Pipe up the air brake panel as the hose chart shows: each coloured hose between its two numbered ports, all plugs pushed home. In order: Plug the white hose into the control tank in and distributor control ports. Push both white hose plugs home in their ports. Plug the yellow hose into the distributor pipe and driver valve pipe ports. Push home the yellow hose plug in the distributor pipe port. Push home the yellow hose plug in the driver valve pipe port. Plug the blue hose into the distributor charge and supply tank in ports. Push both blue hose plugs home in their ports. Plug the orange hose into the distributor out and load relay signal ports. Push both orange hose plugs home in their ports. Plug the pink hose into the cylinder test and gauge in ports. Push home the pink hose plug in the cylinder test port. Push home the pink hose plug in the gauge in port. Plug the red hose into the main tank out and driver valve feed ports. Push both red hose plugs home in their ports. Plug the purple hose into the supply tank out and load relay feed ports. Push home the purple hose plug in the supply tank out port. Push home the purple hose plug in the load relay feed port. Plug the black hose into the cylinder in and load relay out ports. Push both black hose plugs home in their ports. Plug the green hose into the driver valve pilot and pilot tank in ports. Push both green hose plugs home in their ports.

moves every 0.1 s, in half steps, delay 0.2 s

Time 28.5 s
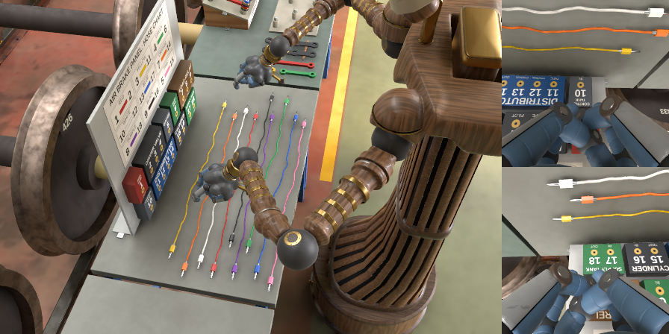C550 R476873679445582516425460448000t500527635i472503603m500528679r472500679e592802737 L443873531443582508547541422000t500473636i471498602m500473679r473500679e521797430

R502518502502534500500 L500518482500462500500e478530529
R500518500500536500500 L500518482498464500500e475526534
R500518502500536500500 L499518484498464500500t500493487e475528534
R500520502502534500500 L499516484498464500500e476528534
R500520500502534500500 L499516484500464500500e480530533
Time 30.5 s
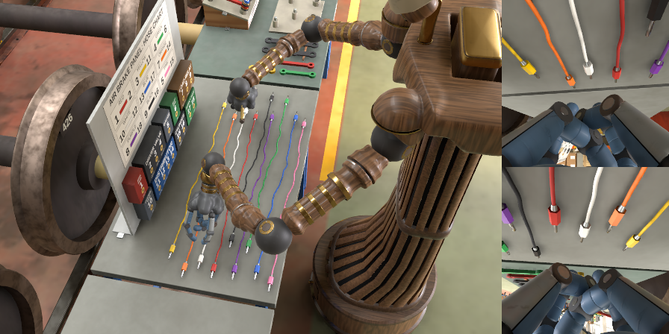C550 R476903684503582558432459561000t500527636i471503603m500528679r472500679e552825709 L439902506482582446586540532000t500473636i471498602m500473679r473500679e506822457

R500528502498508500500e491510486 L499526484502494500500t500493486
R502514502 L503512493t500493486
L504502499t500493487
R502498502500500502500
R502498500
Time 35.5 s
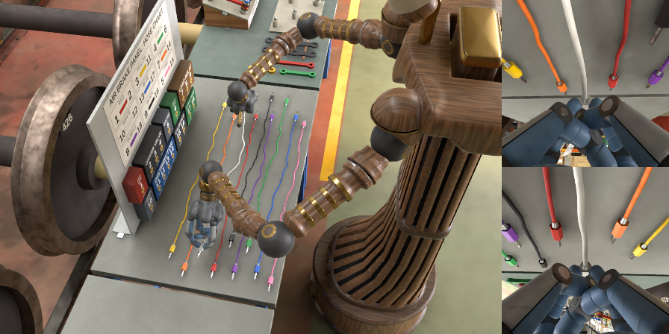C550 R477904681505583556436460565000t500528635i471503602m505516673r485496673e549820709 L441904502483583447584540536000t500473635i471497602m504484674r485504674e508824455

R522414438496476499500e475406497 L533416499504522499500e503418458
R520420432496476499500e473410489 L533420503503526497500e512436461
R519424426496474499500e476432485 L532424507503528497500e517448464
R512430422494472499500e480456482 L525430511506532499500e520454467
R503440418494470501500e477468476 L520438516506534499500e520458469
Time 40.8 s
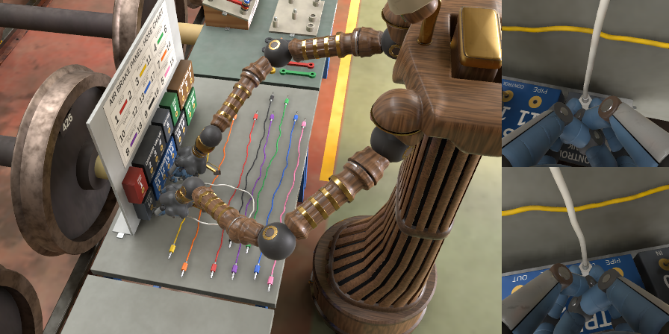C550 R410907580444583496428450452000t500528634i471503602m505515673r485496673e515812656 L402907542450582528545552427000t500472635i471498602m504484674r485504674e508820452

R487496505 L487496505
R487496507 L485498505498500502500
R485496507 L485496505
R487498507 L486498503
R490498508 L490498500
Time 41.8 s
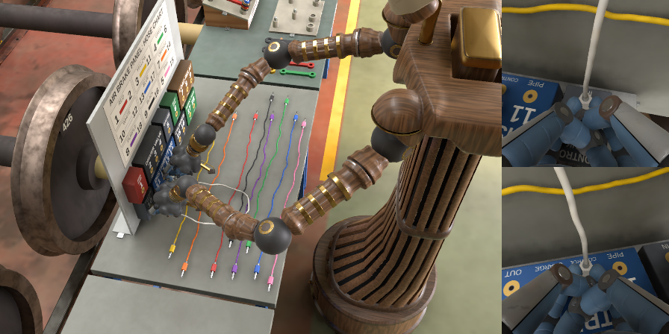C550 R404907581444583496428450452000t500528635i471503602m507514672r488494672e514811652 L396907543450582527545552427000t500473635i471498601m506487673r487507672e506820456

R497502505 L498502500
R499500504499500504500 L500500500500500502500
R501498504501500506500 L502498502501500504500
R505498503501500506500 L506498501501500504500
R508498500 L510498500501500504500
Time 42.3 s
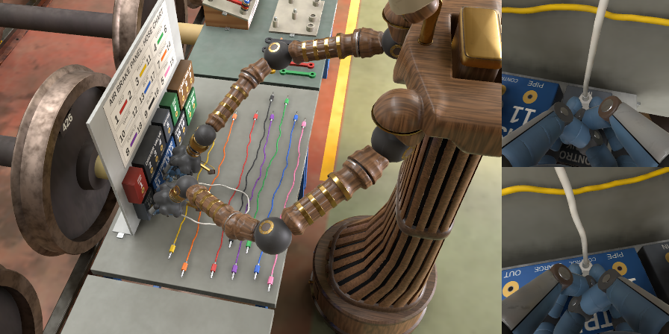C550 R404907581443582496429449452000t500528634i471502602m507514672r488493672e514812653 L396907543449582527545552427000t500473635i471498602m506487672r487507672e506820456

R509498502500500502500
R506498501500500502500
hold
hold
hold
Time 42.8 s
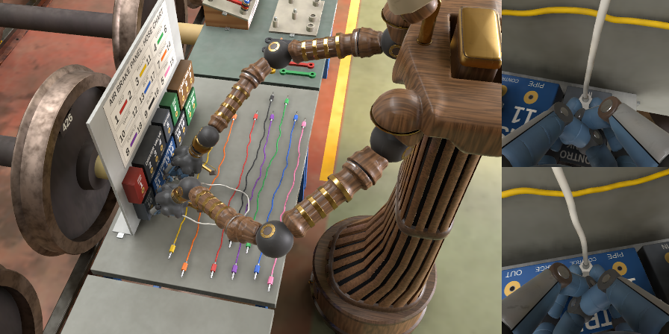C550 R405907581441581496430447451000t500528635i471502601m506515673r487495673e515812654 L397907543447580528543554428000t500472634i471498602m505486674r485505673e507821454

hold
Lm499493500r493499500
Lm498493500r493498500
Lm497493500r493497500
Lt500494488m499493500r493498500
Lm499493503r493498503
Lm499497503r498498503
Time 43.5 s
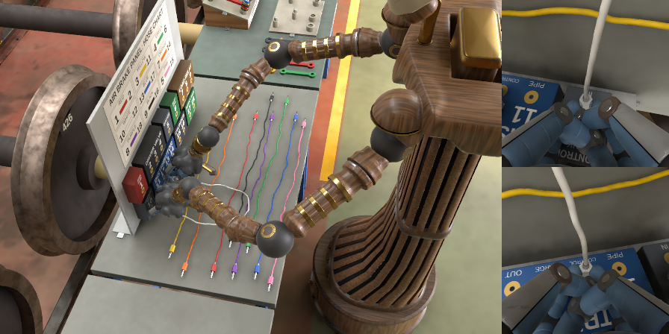C550 R405907581441581496431447451000t500528635i471502601m505515673r486495673e515812654 L397907543447580528543554428000t500472634i471498602m502479673r479503673e507821454

Lt500493487m498502502r503498502
Lm499503502r503499502
Lm499501502
Lm500499502r499500502
Lt500493486
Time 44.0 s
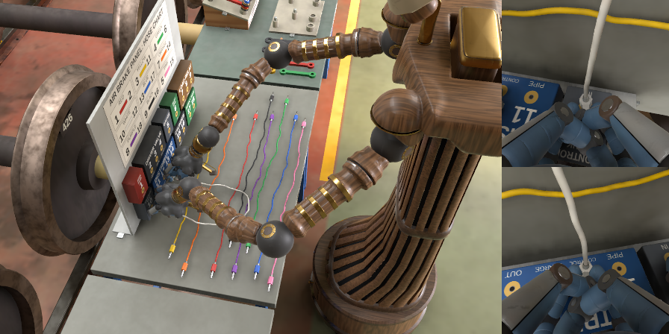C550 R405907581441581496431447451000t500528635i471502602m505515673r486495673e515812654 L397907543447580528543554428000t500473636i471498601m500476677r476500676e507821454

hold
Rt500506488m500507500r493500500
Rm498507500r493502500
Rm497507500r493504500 Lt500493487
Rm498507499r493503499
Rt500507487m498507504r492502504
Rm498501503r498501503
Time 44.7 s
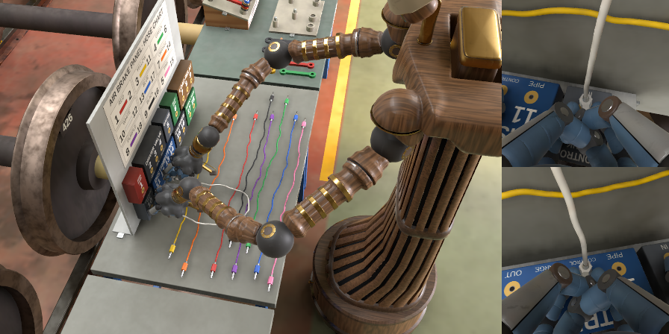C550 R405907581441581496431447451000t500527635i471502602m503521673r480497673e515812654 L397907543447580528543554428000t500472635i471498602m500475678r475501678e507821454

Rm498496501r503501502
Rm499496501r503501501
Rm499498502r501501502
Rm500500502
Rm500502503r499500503
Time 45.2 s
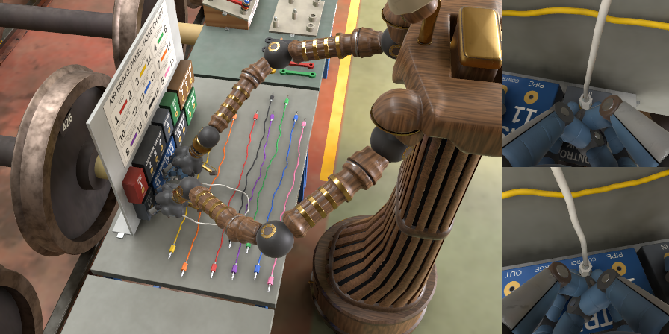C550 R405907581441581496431447451000t500527636i471502601m501523676r477500676e515812654 L397907543447580528543554428000t500473635i471498601m500475678r475501678e507821454

Rm500502502r499500502
hold
R506496501 L506498501
R520498500 L520500498e503500495
R536500496 L536500494e511504485
R538498494 L537500492e515508485
R532498495 L532500495500498500500e510506490
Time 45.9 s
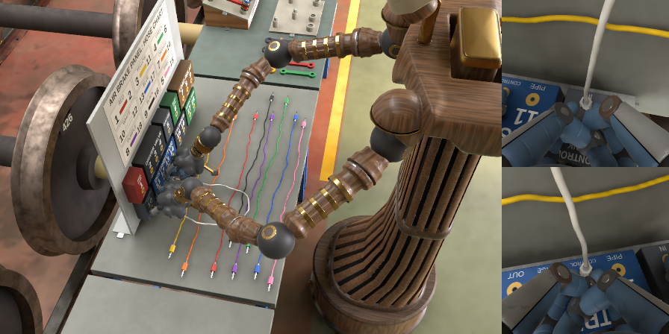C550 R408907581441581496431447451000t500527636i471502601m500525679r475500679e515812655 L400907543447580528543554428000t500473636i471498601m500475678r475501678e508821453

R518500498 L518500498e502504500
hold
hold
hold
Lm500507500r507499500
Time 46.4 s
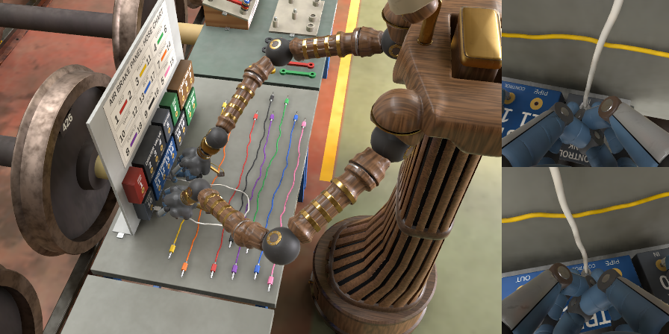C550 R412908580441580496431447451000t500528635i471502601m500525679r475500679e516813658 L405908541447580527544554428000t500472635i471498601m500475678r475501678e512823449

hold
Lm500509498r507500500
Lm500511496r507500499
Lm500511495r507500499
Lm500511495r507500499
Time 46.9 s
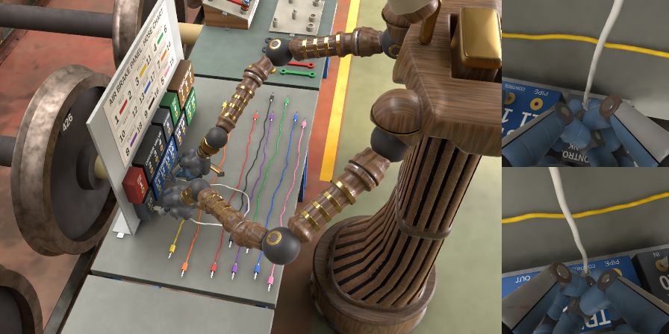C550 R413908580441581496431447451000t500527637i471502601m500525679r475500679e516813658 L405908541447580527544554428000t500473636i471498601m500483678r482500679e511822449

Lm499511495r507500499
Lm499511495r506500500
Lm499512494r504500499
Lm499512494r504500499
hold
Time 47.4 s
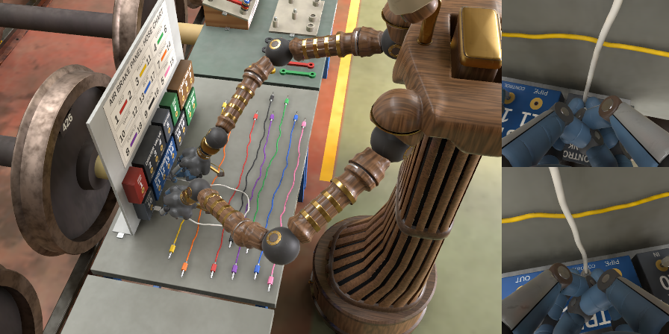C550 R413908580441581496431447451000t500528635i471502601m500525679r475500679e516813658 L405908541447580527544554428000t500473635i471498602m501485677r487500680e511822449

Lm499512494
Rm500493500r507500500
Rm500492499 Lm499512494
Rm500491498r507500500 Lm499512494
Rm500489496r507500500 Lt500493487
Rm500489495r507500499
Rm500489495r507500499 Lt500493486
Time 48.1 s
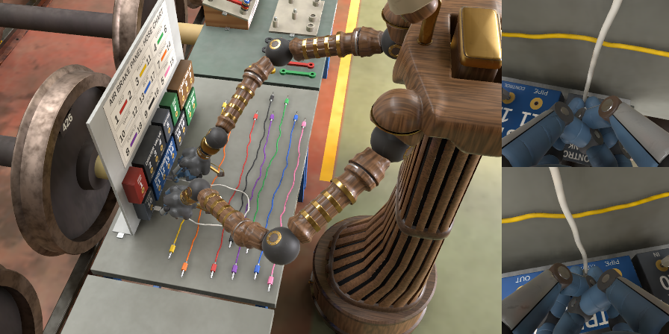C550 R412908580441581496431447451000t500528635i471502601m500517678r482500680e516813658 L405908541447580527544554428000t500473635i471498602m501486677r487500680e511822449

Rm499488495
Lt500493487
R504498501m499488494 Lm499512494
Rm499487493 Lt500492487
Lm499513493
hold
Rt500507486 Lt500493487
R502498502 L500500502
R497498503 L495498503
R489498504t500507487m499487493 L489498504t500493487
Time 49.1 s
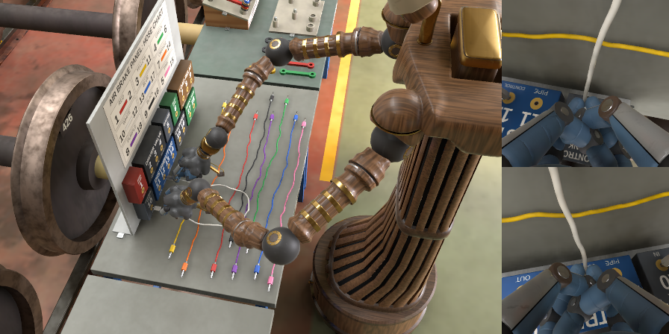C550 R412907580441581496431447451000t500527634i471502602m501514678r486500681e516813658 L405908541447580527544554428000t500473634i471498602m501486677r487500680e512822449

R485496505t500507488 L485498505t500493486
R481494508m498488494r504502499e494496483 L480496504t500492487
R480494510m496488494r504505499e495494485 L478494503t500492488
R480494512r502510500 L478494501t500492487m494511495r497492502
R480496512t500507486m495488494r499511501 L478496501t500493487m494511495r493489504
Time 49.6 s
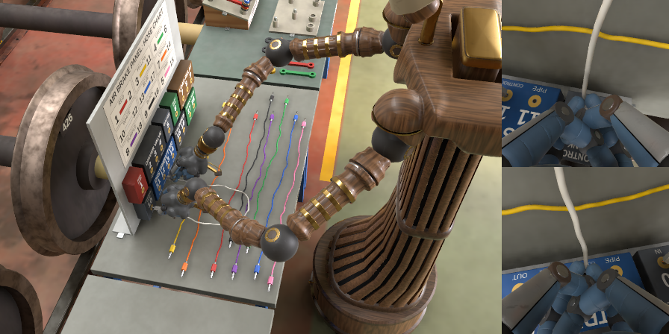C550 R410907580441581496431447451000t500526634i471502602m503512676r492495678e515812657 L402907542447580527544553428000t500474634i471498602m504489675r493505677e510822451

R478496513500502502500r494511503 L476496501r488489506
R478496513t500507486r490511504 L474494501t500493486r485489507
R476494513r486511506 L476494503t500492487r484489507
R476496511 L477496505t500492488
R479500507t500508489r497511503 L477498507
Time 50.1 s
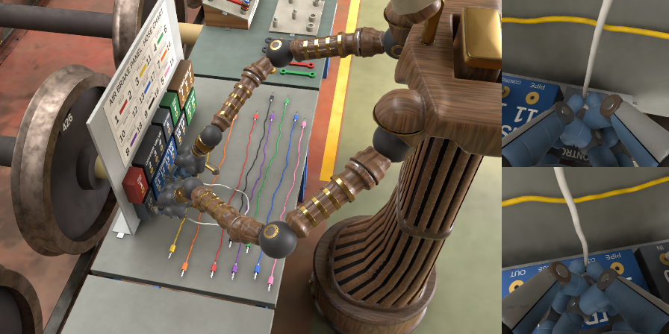C550 R408906581441581496430447451000t500526632i471501601m506509674r493493677e515812655 L399906542448581527544553428000t500474633i471499601m506491674r492507677e508821453

R485500507t500508488 L485500505r501490500
R492500510t500507486r499511502 L490500500t500493485
R501502506r497511503 L500502500t500493486r501489501
R511502502r495511503 L512502499r501489501
R511502502t500508487r495511502 L510502500r501489501
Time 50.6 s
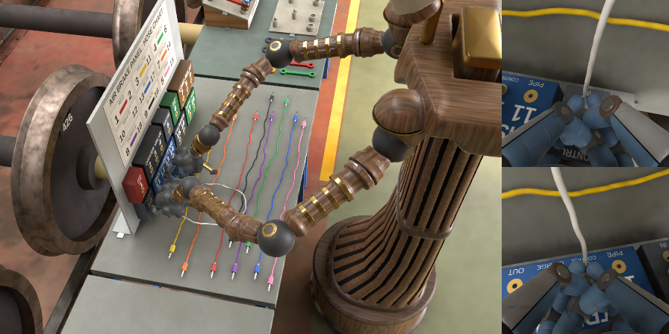C550 R406906581441581496430447452000t500526632i471502602m506510675r491494679e515812654 L398906543447581527544553428000t500474632i471498602m505490675r490506678e507821454

Lt500492488r503489499
L502500502
hold
Lt500493486m497508495r497500499
Lt500493487m500493500r493500501
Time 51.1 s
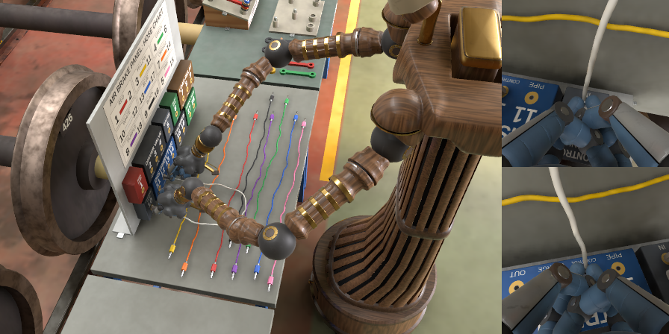C550 R407906581441581497430447452000t500527632i471502602m502513677r487498681e515812656 L399907542447580527544554428000t500473633i471498602m503487677r488501681e508822453

Lr493501501
Lm501493500r493499501
Lt500493487m501493500r493499501
Lt500493488m500493500r493499501
Lm499493499r494499500
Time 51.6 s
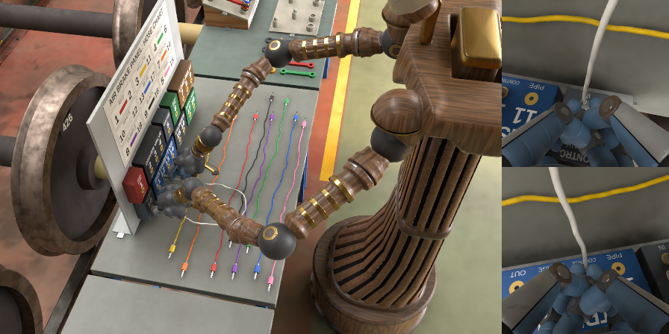C550 R407907581441581497430447452000t500527633i471502601m502513677r487498681e515812656 L399907542447580527544554428000t500473634i471498601m503480676r481502681e509822453

Lm498494502r495499500
Lm498497502r496499499
Lr497499499
Lm499501501r499499498
Lt500493487
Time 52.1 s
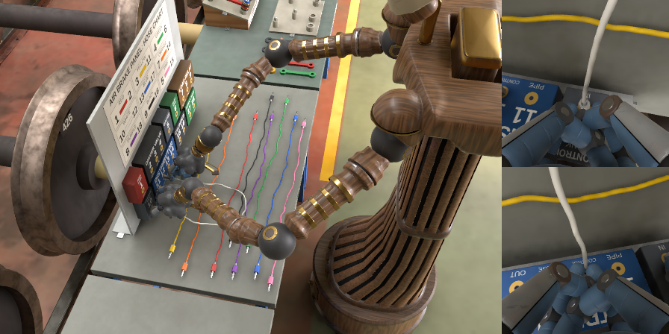C550 R407907581441581497430447452000t500527633i471502601m502513677r487498681e515812656 L399907542447580527544554428000t500473635i471498601m501472678r473501681e509822453

Lt500493487
Rm497491495r499500500
Rt500507487m500507501r493500501 Lt500493487
hold
Rt500507488m500507501r493501501
Rt500507488m499507500r493501500
Rm497507500r495500500
Rt500507487m496507500r497500501
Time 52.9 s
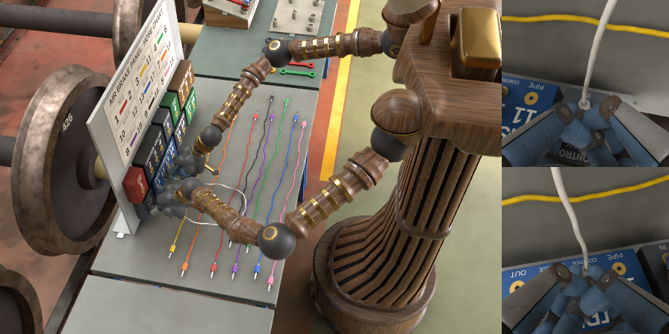C550 R407907581441580497430447452000t500527634i471502601m503516676r481498681e515812656 L399907542447580527544554428000t500473636i471498601m500473679r473500679e509822453

Rt500507486m495507500
Rm495507499
Rm497510502r500500499
Rm501505503r497501499
Rm502500502r495501499
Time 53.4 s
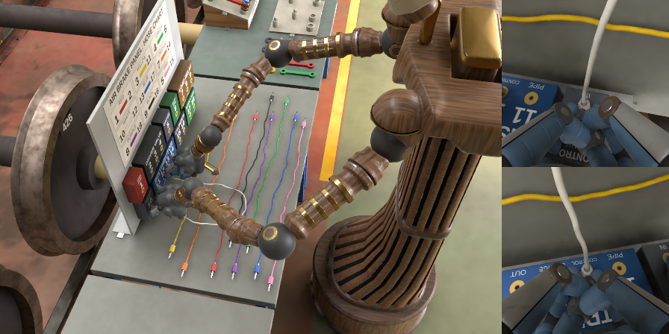C550 R407907581441580497430447452000t500527635i471502601m499524675r476499682e515812656 L399907542447580527544554428000t500472635i471498601m500473679r473500679e509822453

Rm502497502r496501499
Rm501498501r499501498
R515488501m500499501 L512488498
R533470501500502500500m500500501r500500499e499482515 L525474493e505486485
R555454499500508500500e499472523 L546458484500494500500e514482470
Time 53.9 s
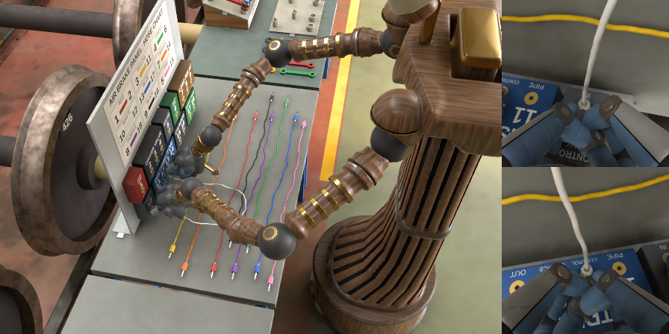C550 R407907581441580497430447452000t500528635i471502601m500527678r473500680e515812656 L399907542447580527544554428000t500473636i471498601m500473679r473500679e509822452

R577446496502516498500e501474524 L565448478498488498500
R591446493501524496500e499478515 L577448476498482498500
R597450494503530495500e496482499 L579452475498474498500
R587460506505534495500e497490495 L571462477495470497500
R574470523503536495500e497492495 L557472480495468495500
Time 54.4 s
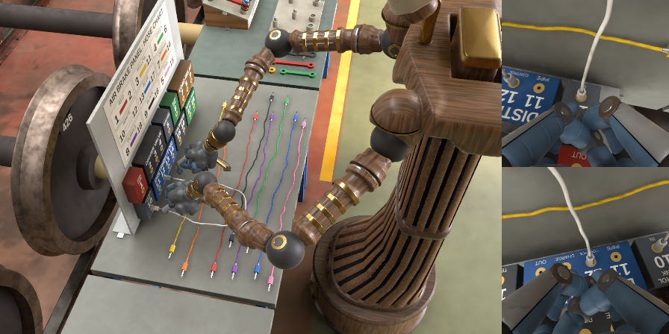C550 R423895581441581503425447460000t500528634i471502601m500528679r473500679e516805664 L412896537445581522550553432000t500472635i471498601m500473679r473500679e516818442

R557482549503538493500e501496506 L542482485495466495500
R543492575505538493500e505502515 L526488486495466497500
R528500592505538493500e509504525 L516494488495466497500
R515504601503536495500e513506532 L508496488495466497500
R510506606503534495500e516508535 L501498487493466497500
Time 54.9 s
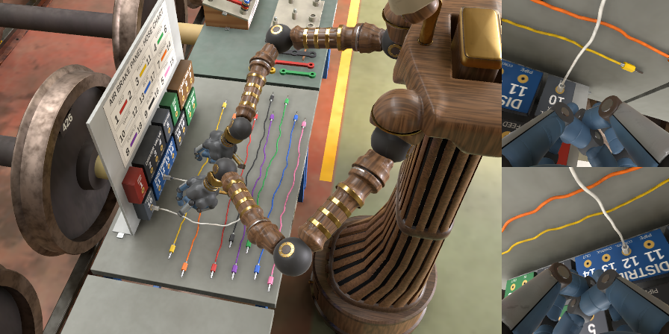C550 R442888591449583524414451486000t500528636i471502601m500528679r473500679e517803668 L426889530443582502570550449000t500472635i471498601m500473679r473500679e519820439

R508506607503534495500e518510535 L498500490493466497500
R508506605503534495500e517508533 L494502491495466497500
R508506605505532495500e517506531 L492504490495466497500
R508506607505532495500e516510527 L490506490495466497500
R506506605503534497500e518508529 L487506488495466497500
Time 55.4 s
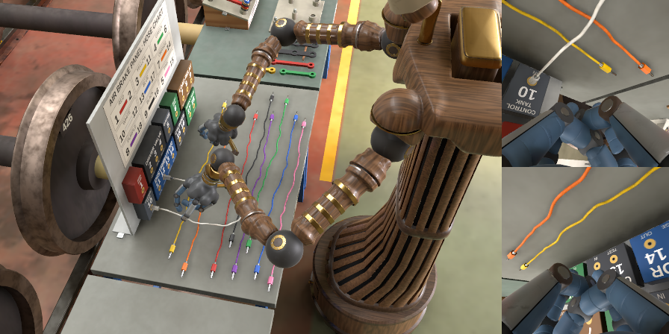C550 R445890620463584540412455514000t500528634i471502601m500528679r473500679e522805680 L426889526448584481584546472000t500472636i471498601m500473679r473500679e513823448

R508506605503534497500e518504529 L485508489495468497500
R508504607503532495500e518506527 L483508489494468499500
R506506605503532495500e517508523 L483512489494466499500
R508508605503532497500e517510521 L481516490496466499500
R508516605503532497500e514512516 L481520486495468497500
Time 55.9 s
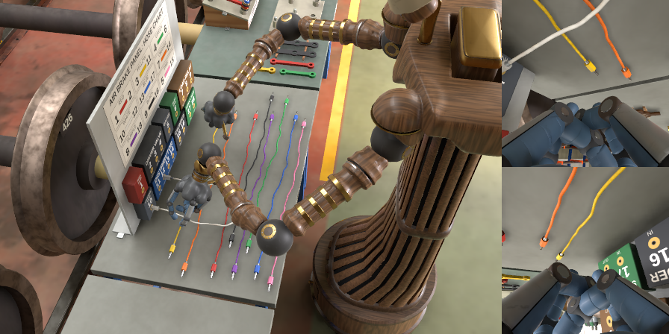C550 R447892650481584552418458539000t500527636i471502600m500528679r473500679e528806690 L422892521460584463590543498000t500472634i471498601m500473679r473500679e506826459

R507526601503530495500e510514508 L480524484495468497500
R508538594503528497500 L480534484496468499500
R507550589502524498500 L478544482496470499500
R506554576502520498500 L477546480496474499500
R505554562502516500500e496528482 L480550482496478501500
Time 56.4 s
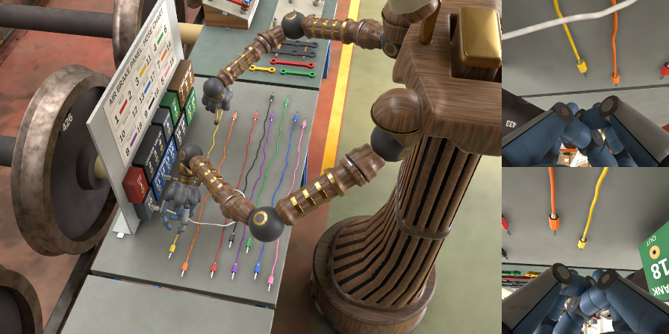C550 R449898679501583556432459561000t500528635i471502601m500528679r473500679e532810695 L416899517477583450588540526000t500472636i471498601m500473679r473500679e501829473

R505544544502510502500 L485544485498484500500
R504528528502506502500 L490530490500492500500
R503514516 L497514495500498502500
R503504503500500500500 L502504498
hold
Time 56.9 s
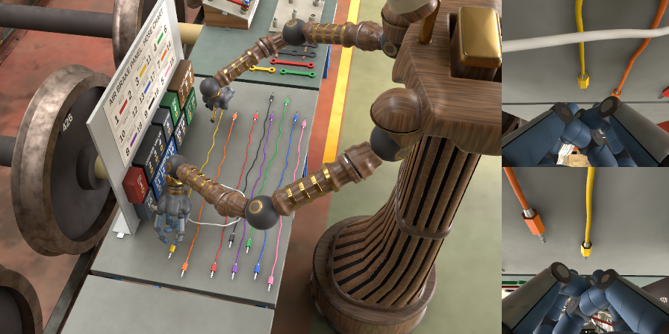C550 R450912695510582556441460570000t500527636i471502600m500528679r473500679e534817693 L411912512489582444582540542000t500472635i471498601m500473679r473500679e498833485

hold
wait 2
L502498500
R502498498
hold
hold
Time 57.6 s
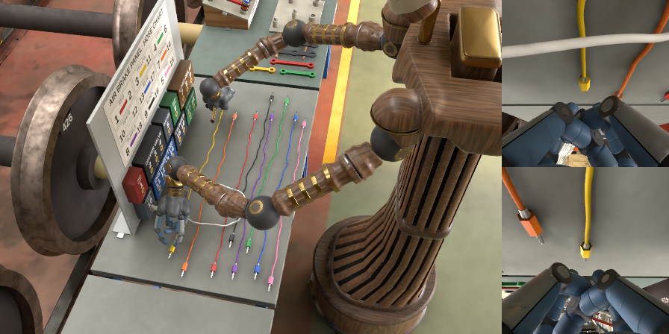C550 R450913696511582556441460570000t500528636i471502601m500528679r473500679e534817693 L411913512488582444582540541000t500472635i471498601m500473679r473500679e499833485

hold
hold
R502520500500504500500 L503520505500498500500
R502540500500506500500 L502540510
R500540500 L502542508e497508533
R500528500500502502500 L503528503
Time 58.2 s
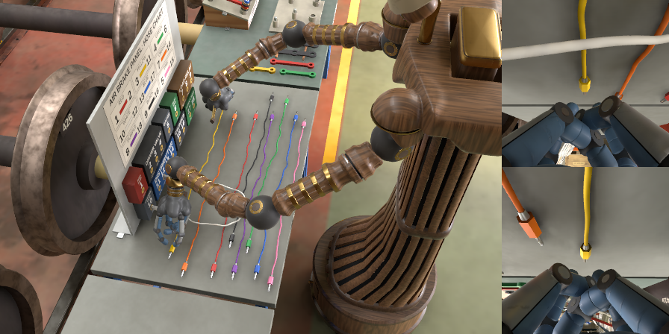C550 R450914695511582556442460571000t500528635i471502601m500528679r473500679e533818692 L411914512488582444581540542000t500472636i471498601m500473679r473500679e499834486

R504514499 L504512499
L504502499
hold
R502498500
Lm500507500r507500500
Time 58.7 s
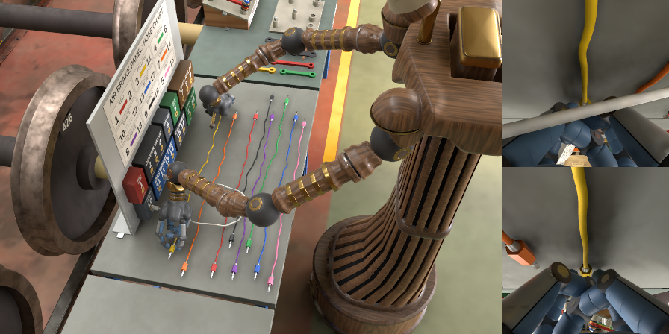C550 R450921695512582556444459572000t500527636i471502600m500528679r473500679e533823688 L411922513488582444581540542000t500472635i471498601m500473679r473500679e499836490

Lm500514494r514500494
Lm500515492r515500492
Lm499515492r515500492
Lm496514492r514497492
Lm492514492r514494492
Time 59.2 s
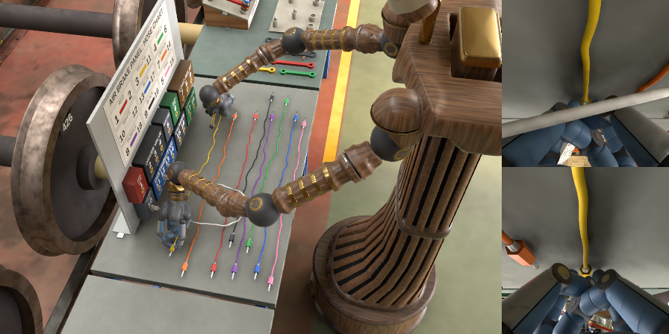C550 R450922695512582556444459572000t500528635i471502601m500528679r473500679e533823688 L411922513488582444581540542000t500472636i471498600m503481676r481502676e499836490

Lm490513492r513492492
hold
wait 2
Rm500493500r507500500
Rm500487494r515500493
Rm500485492r515500492
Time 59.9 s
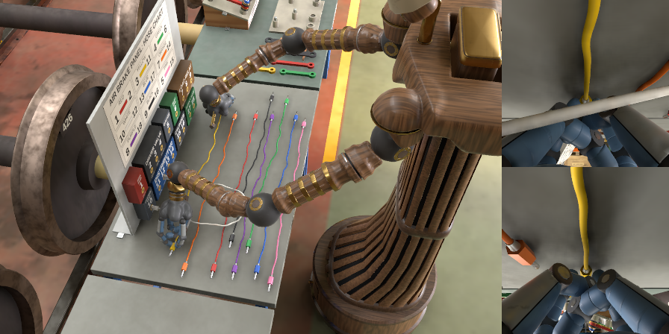C550 R450922695512582556444459572000t500528634i471502601m500527679r473500679e533823688 L411921513488582444581540542000t500472635i471498601m504484674r484504675e499836490

Rm500485492r515501492
Rm496486492r514504492
Rm493486491r514507491
Rm492487492r513508492
Rr512509492
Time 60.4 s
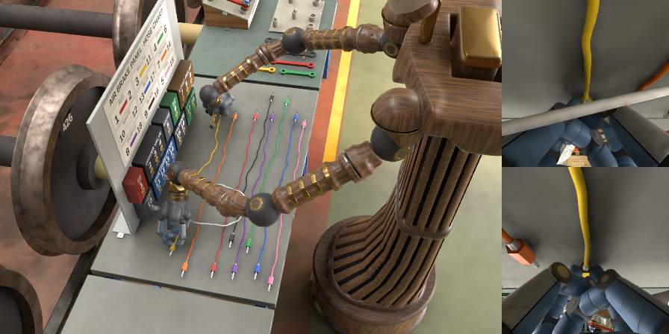C550 R450921696512582556444459572000t500527636i471502600m504517675r485496674e533822688 L411921513488582444581540542000t500472634i471498601m504484674r484504675e499836490

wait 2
R508478498504500499500 L506478499496500501500
R514452497508500498500e493478504 L514454497492500502500
R523428495512500498500e497466515 L525428493488500502500
R538416488514500497500e498462521 L538414488486500503500
R555416482514500497500e506464527 L555416482486500503500
